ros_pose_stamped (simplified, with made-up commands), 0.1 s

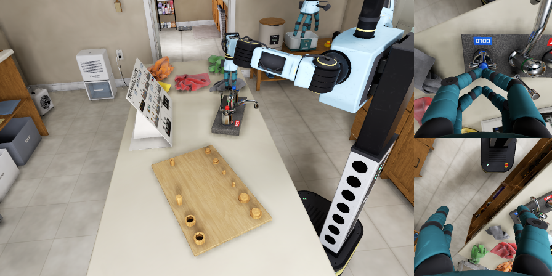R 360 -194 369, 0 0 -100, 0 100 0, 112, tips 19 -66 131, 19 66 131, -19 66 131, -19 -66 131. L 577 93 136, 0 0 -100, -52 85 0, 0, tips 18 5 129, 19 -7 130, -19 -8 130, -19 4 130. Base. Camera -259 1073 767, 58 -55 -61, -71 -70 -4
right_pose: {position: {x: 0.3605, y: -0.1940, z: 0.3690}, orientation: {x: 0.000, y: 1.000, z: 0.001, w: 0.000}}
right_gripper: {position: 0.1117}
right_thumb: {thumb_x: 0.0186, thumb_y: -0.0659, thumb_z: 0.1311}
right_index: {index_x: 0.0186, index_y: 0.0657, index_z: 0.1312}
right_middle: {middle_x: -0.0186, middle_y: 0.0657, middle_z: 0.1312}
right_ring: {ring_x: -0.0186, ring_y: -0.0657, ring_z: 0.1312}
left_pose: {position: {x: 0.5768, y: 0.0929, z: 0.1357}, orientation: {x: -0.273, y: 0.962, z: 0.000, w: 0.002}}
left_gripper: {position: 0.0000}
left_thumb: {thumb_x: 0.0180, thumb_y: 0.0049, thumb_z: 0.1292}
left_index: {index_x: 0.0186, index_y: -0.0070, index_z: 0.1305}
left_middle: {middle_x: -0.0186, middle_y: -0.0082, middle_z: 0.1300}
left_ring: {ring_x: -0.0186, ring_y: 0.0044, ring_z: 0.1299}
base: {forward: 0.0000, left: 0.0000, turn_left: 0.000}

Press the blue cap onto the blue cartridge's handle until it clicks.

right_pose: {position: {x: 0.3623, y: -0.1940, z: 0.3685}, orientation: {x: 0.000, y: 1.000, z: 0.000, w: -0.001}}
left_pose: {position: {x: 0.5766, y: 0.0922, z: 0.1246}, orientation: {x: -0.273, y: 0.962, z: 0.001, w: 0.002}}
left_thumb: {thumb_x: 0.0181, thumb_y: 0.0022, thumb_z: 0.1286}
left_index: {index_x: 0.0186, index_y: 0.0005, index_z: 0.1271}
left_middle: {middle_x: -0.0186, middle_y: -0.0023, middle_z: 0.1274}
left_ring: {ring_x: -0.0186, ring_y: -0.0004, ring_z: 0.1273}
